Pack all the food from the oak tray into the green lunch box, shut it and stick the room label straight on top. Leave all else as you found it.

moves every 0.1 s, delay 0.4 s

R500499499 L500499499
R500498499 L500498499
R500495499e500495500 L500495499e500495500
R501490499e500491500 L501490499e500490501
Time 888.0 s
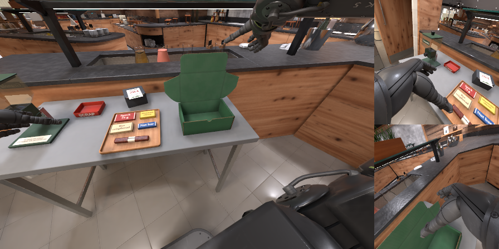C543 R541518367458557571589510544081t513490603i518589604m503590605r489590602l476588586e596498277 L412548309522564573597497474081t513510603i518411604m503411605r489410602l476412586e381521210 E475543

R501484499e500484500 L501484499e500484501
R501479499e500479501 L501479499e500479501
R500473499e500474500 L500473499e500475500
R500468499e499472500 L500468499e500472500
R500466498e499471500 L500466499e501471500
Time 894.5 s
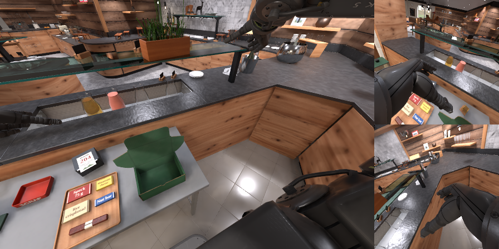C543 R541519367458557571589510544081t513490603i518589604m503590605r489590602l476588586e596498277 L412548309522564573597497474081t513510603i518411604m503411605r489410602l476412586e382521210 E475543

E617536
E620537
E605532
E573522
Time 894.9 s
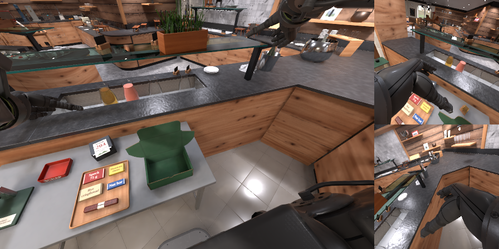C547 R570517356474557578596510524081t513490603i518589604m503590605r489590602l476588586e603497257 L431547327537564567589497454081t513510603i518411604m503411605r489410602l476412586e380519237 E488547

hold
hold
hold
hold
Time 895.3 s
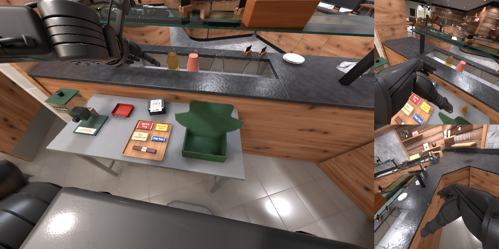C555 R618515314512557582597510479081t513490603i518589604m503590605r489590602l476588586e604494210 L481545350563564544559497419081t513510603i518411604m503411605r489410602l476412586e395517292 E514555

hold
hold
hold
Lm500501500
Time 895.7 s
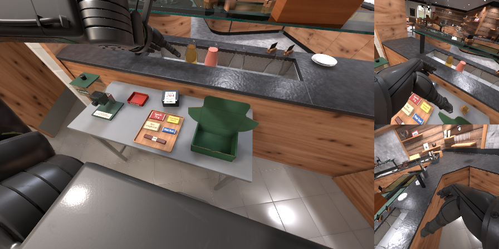C556 R622515308517557581596510473081t513490603i518589604m503590605r489590602l476588586e602494204 L487544351565564540554497416081t513510603i518411604m503411605r489410602l476412586e398517298 E517556

Li498500500m500516499r500509501l500502501
Li497500500m500537488r500536496l502520506
Li496500500m501548468r502554473l505545497
Li497500500m502537463r502545457l506552474
Li498500500m502517472r502522461l504535460
Lr501504479
Lm500502494l500501486
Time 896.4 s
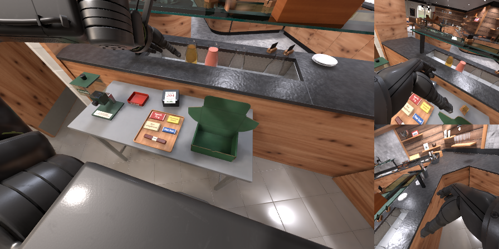C556 R622515308517557581596510473081t513490603i518589604m503590605r489590602l476588586e602494204 L487544351565564540554497416074t513510603i516411604m503437600r489432602l477423590e398517298 E517556

Li500501500m500500496r500500496l500499495
L489499498t500494501i500506501
L472499497t500489501i500511501
L456499495t500488501i500515501r500500499
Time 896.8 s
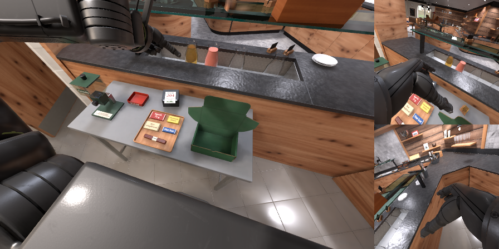C556 R622515308517557581596510473081t513490603i518589604m503590605r489590602l476588586e602494205 L487544351565564540554497416061t513511603i513411604m505463566r492467559l482468553e398517298 E517556

L447500494t500487500i500514500
L443500494t500488500i500506500
L444501494t500494500i500505500
L455501495
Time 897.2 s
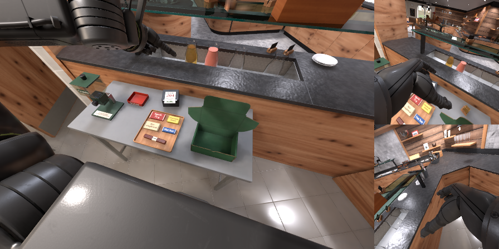C556 R622515308516557581596510473081t513490603i518589604m503590605r489590602l476588586e602494204 L483544351565564540554497416049t513503604i513420605m505463563r492467556l482467550e395519297 E517556

L472501496t500492500i500511500m500500499r500500499l500500499
Lt500499500i500501500l501500500
Lt500493499i500507499
Lt500502500i500496500
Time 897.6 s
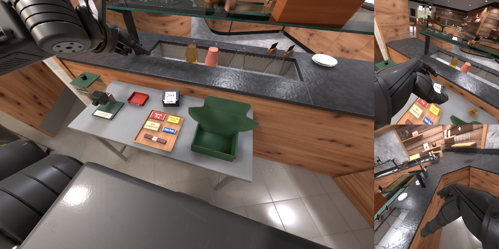C556 R622514308517557581596510473081t513490603i518589604m503590605r489590602l476588586e603494205 L464544349566564540554497416032t513492605i513431605m505463563r492467556l482467550e382541285 E517556

hold
Lm500500501
hold
hold
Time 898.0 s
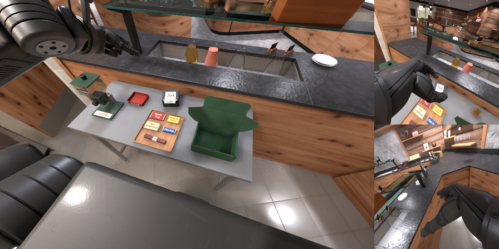C556 R622515308517557581596510473081t513490603i518589604m503590605r489590602l476588586e602494205 L461545349565564540554497416024t513486604i513437605m505463562r492467555l483467550e381545283 E517556

L500498498
hold
hold
hold
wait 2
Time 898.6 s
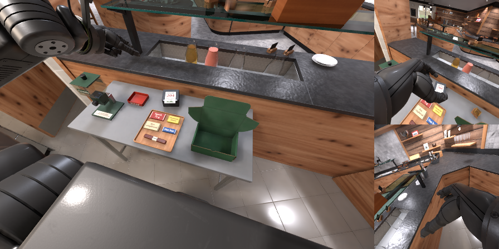C556 R622515308517557581596510473081t513490603i518589604m503590605r489590602l476588586e602494205 L461544349565564540554497416029t513489605i513432605m505463563r492467555l483467550e381545283 E517556

L500499500500501501500
L501500501501502503500
L503500503501503506500
L505501505502505509500
L508501508503507511500e506490511
L512502510503509514500e507490515
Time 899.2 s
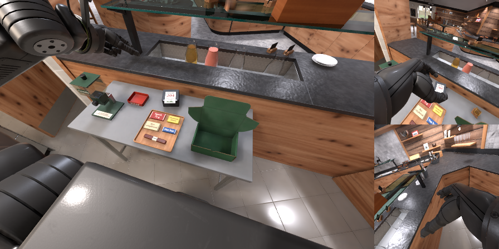C556 R622515308517557581596510473081t513490603i518589604m503590605r489590602l476588586e602494205 L461544349565565539554498416029t513489605i513432605m505463563r492467555l483467550e381545284 E517556

L516504511504511516500e510491519
L520506513504513517500e513490522
L525508514504516518500e515491525
L530511514504519519500e518495529
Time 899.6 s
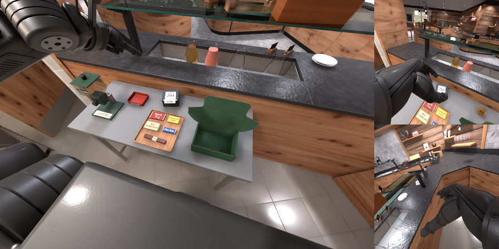C556 R622514308517557581596510473081t513490603i518589604m503590605r489590602l476588586e602494205 L463545351560571537548505412029t513489605i513432605m505463563r492467555l483467550e382542286 E517556

L536514514504521519500e520501533
L540519514504523518500e524508536
L544523514504524516500e527517538
L546528513504526514500e529525537
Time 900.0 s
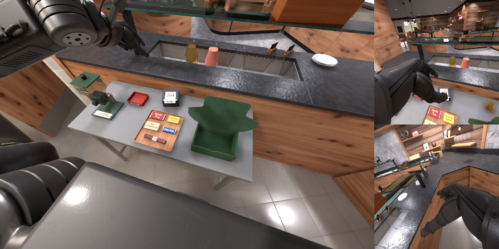C556 R622514308517557581596510473081t513490603i518589604m503590605r489590602l476588586e602494205 L470548356550581531531517406029t513489605i513432605m505463563r492467555l483467550e387539294 E517556

L547533511503526511500e529535535
Re500500500 L546537510503525508500e531544531
L543541509502524506500e532554526
L538546509501522503500e530563518
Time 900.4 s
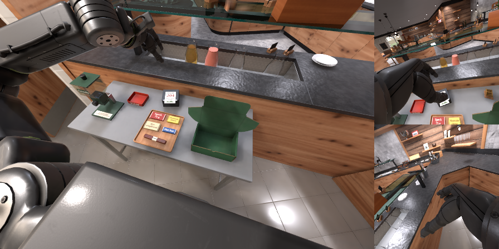C556 R622515308517557581596510473081t513490603i518589604m503590605r489590602l476588586e602494204 L482555360540589523502524403029t513489605i513432605m505463563r492467555l483467550e395543306 E517556

L531551509500519501500e529569509
L522556509499515498500e526574498
L513561510498511497500e524576488
L502567509497508497500e521577477
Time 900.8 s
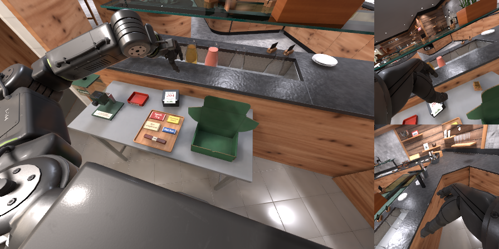C556 R622515308517557581596510473081t513490603i518589604m503590605r489590602l476588586e602494204 L497567364538592514473525407029t513489605i513432605m505463563r492467555l483467550e405558315 E517556

L492574508496504497500e518574467
L482579506495501498500e515570459
L473583502494498500500e512564452
L466585497493496501500e510557448
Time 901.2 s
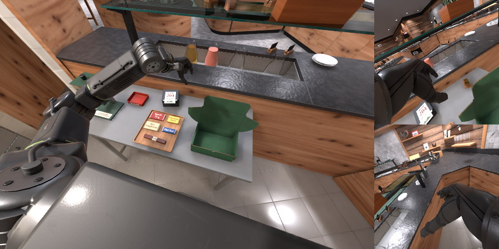C556 R622515308517557581596510473081t513490603i518589604m503590605r489590602l476588586e602494204 L503582366541591507461524411029t513489605i513432605m505463563r492467555l483467550e411575314 E517556

L460586491493494503500e508549445
L456584486493493504500e506541444
L454580481492493505500e505533445
L454574477492493506500e504526449
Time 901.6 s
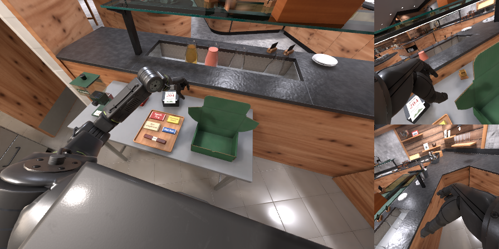C556 R622515308516557581596510473081t513490603i518589604m503590605r489590602l476588586e602494204 L497607369543590501460520411029t513489605i513432605m505463563r492467555l483467550e416597303 E517556

L457565475493494506500e503520454
L462555476494495506500e502515460
L468544478495496505500e502510468
L475532482496497504500e501507476
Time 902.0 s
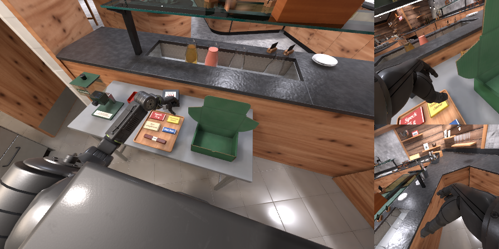C556 R622514308517557581596510473081t513490603i518589604m503590605r489590602l476588586e602494204 L484633365540592496465511407029t513489605i513432605m505463563r492467555l483467550e418611286 E517556

L483521487497498503500
hold
hold
hold
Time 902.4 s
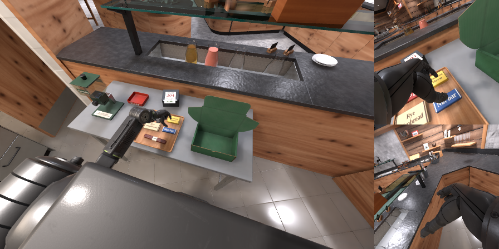C556 R622515308517557581596510473081t513490603i518589604m503590605r489590602l476588586e602494205 L471652357535593492470503404029t513489605i513432605m505463563r492467555l483467550e418618270 E517556

hold
hold
L501515501500498500500
L503530502500496500500
